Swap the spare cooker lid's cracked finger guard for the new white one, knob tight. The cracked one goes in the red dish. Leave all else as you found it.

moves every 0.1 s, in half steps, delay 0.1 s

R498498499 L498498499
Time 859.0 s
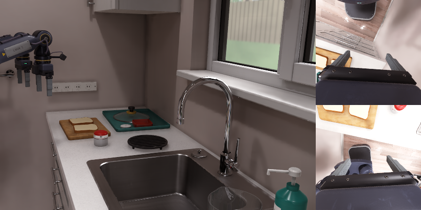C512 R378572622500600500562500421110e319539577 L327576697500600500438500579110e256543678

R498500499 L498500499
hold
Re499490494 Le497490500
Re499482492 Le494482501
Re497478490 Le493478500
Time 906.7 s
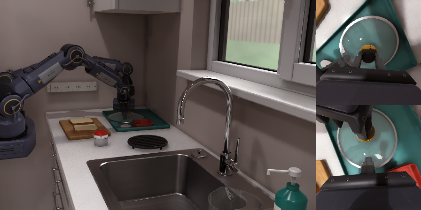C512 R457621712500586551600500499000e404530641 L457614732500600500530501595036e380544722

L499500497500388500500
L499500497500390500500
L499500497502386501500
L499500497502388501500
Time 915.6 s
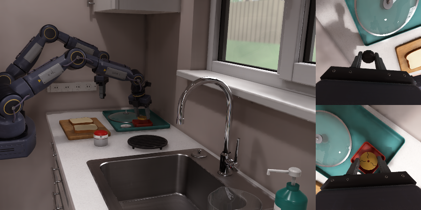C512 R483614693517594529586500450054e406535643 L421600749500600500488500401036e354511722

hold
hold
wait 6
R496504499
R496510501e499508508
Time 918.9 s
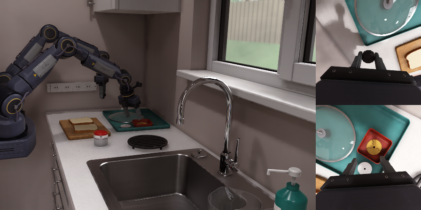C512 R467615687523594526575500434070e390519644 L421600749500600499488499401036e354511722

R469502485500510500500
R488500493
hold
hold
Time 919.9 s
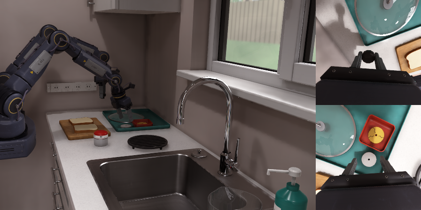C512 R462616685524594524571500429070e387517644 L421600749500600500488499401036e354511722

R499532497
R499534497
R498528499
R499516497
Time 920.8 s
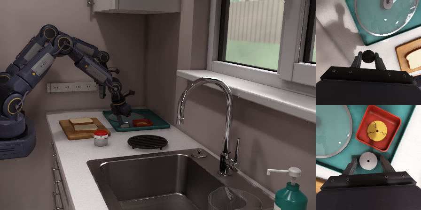C512 R461624685524594524571500429070e390521646 L421600749500600500488499401036e354511722

hold
hold
hold
hold
R499498497500500500490
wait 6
R498490499
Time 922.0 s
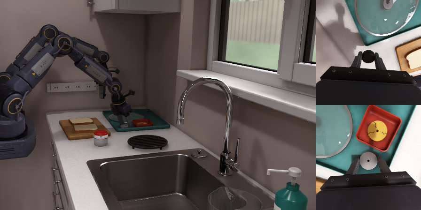C512 R462624685524594524571500429055e390521646 L421600749500600500488499401036e354511722

R498476499
R498456499
R499442502
R498450518500498500500
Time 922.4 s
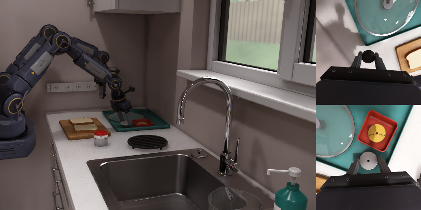C512 R462618685524594524571500429055e389519645 L421600749500600499488499401036e354511722

R494470540500494500500
R493484566500490500500
R491488590500486500500e500538542
R490490605500484500500e501548549
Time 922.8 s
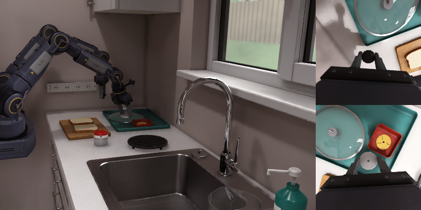C512 R460612699522594525575500434055e386521650 L421600749500600500488500401036e354511722

R490490609500482500500e506556547
R490488611502482501500
R490490605503484499500
R491490590503486499500
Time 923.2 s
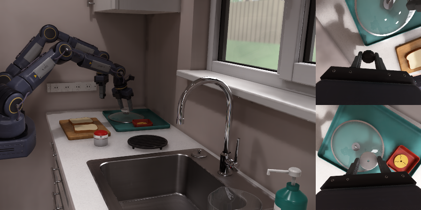C512 R459610719519594527582500443055e387530657 L421600749500600500488500401036e354511722

R493492572503488499500
R495498543503492499500
R498506518
R498508506
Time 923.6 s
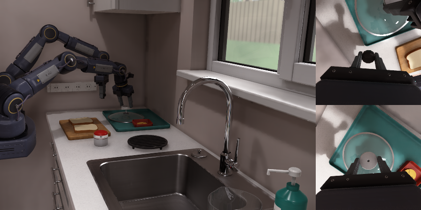C512 R458610733517594529586500449055e390542662 L421600749500600499488499401036e354511722

R498508499
hold
hold
hold
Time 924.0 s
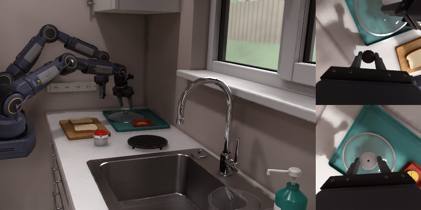C512 R458611733517594530586500449055e391544663 L421600749500600499488499401036e354511722

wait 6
R497502497
R498506495
R497510497
R497512497
R497512497
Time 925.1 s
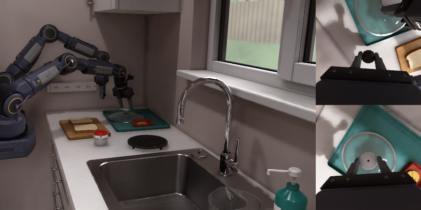C512 R458613733517594530586500449055e391544663 L421600749500600499488499401036e354511722

R497506497
R499502497
hold
hold
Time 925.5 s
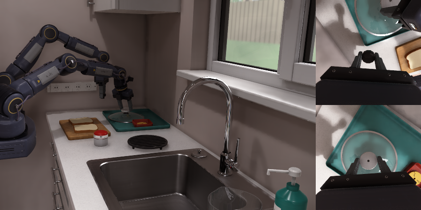C512 R457615733517594530586500449055e391544663 L421600749500600499488499401036e354511722

hold
hold
hold
R499496496
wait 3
R499504497
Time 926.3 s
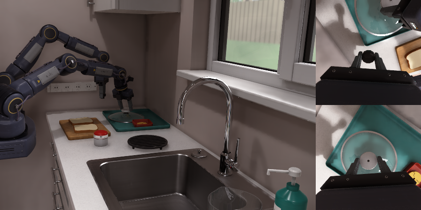C512 R458614733517594530586500449055e391544663 L421600749500600499488499401036e354511722

R499508497
R498512495
R498512495
R499508497
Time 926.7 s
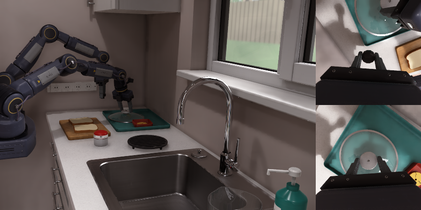C512 R457617733517594530586500449055e391545663 L421600749500600499488499401036e354511722

R499502497500500500511
hold
hold
R499498497
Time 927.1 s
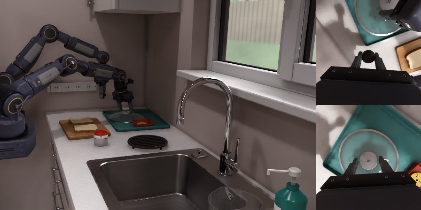C512 R458618733517594529586500449066e391545663 L421600749500600499488499401036e354511722

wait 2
R499488497
R499476497500498500460
R498464495500498500460
R498460489502494501460
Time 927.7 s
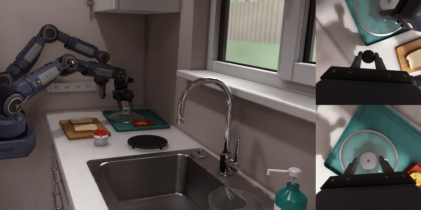C512 R458615733517594530586500450066e391545663 L421600749500600499488499401036e354511722

R499474474504482499500 L504498495
R499494457508472501460 L512500490
R498508446511464500460e517456457 L533502480
R498510440513460498500 L555506471
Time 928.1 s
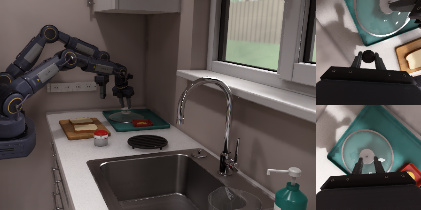C512 R457611729513593534592502460026e392537658 L422601749500600499488499401036e355512721

R496510439514458497500 L578510460
R496510439515460495500 L593512455
R495512454513468494500 L599512451
R496514469510478497500 L592510452
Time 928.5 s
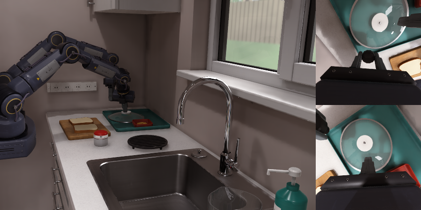C512 R457613716504589546599502489000e398528645 L438603741499600499488499401036e367521718

R497522484504488499500 L578510460501500498500
R498526493 L556508474
R496530499 L531510484
R496528499 L513514492
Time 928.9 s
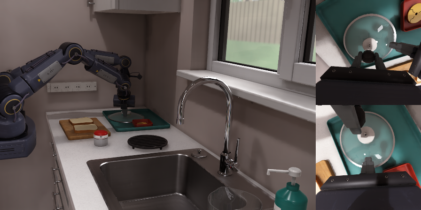C512 R457618712500587550600501499000e402529641 L455605733500600500488500401036e379536713

R498520499 L503518497
R498508499 L498518499
L498516499
L498512499
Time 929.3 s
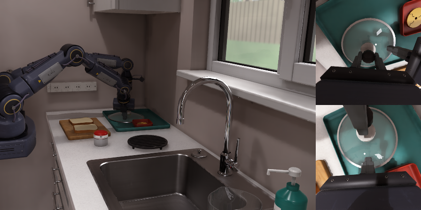C512 R457621712500586550600500499000e404530641 L457609732500600500488500401036e381540713

L498506499
L496502499
hold
hold
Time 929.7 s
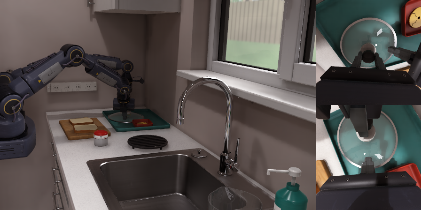C512 R457621712500586550600500499000e404530641 L457611732500600500488500401036e381541713

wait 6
L498498499
L497498501
hold
hold
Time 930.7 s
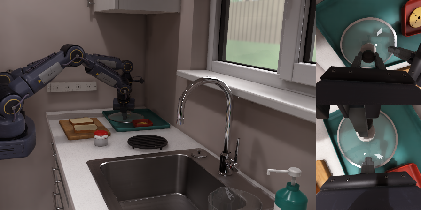C512 R457621712500586550600500499000e404530641 L457611733500600500488500401036e381541713

hold
L498502499
L498506499
L498512499
L496514499
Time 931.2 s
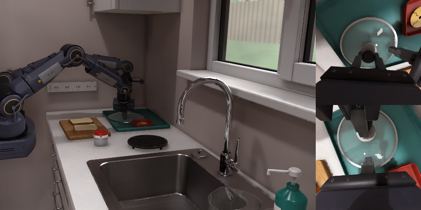C512 R457621712500586550600500499000e404530641 L457612733500600500488500401036e382541713

L496512499
L498508499
L498506499
hold
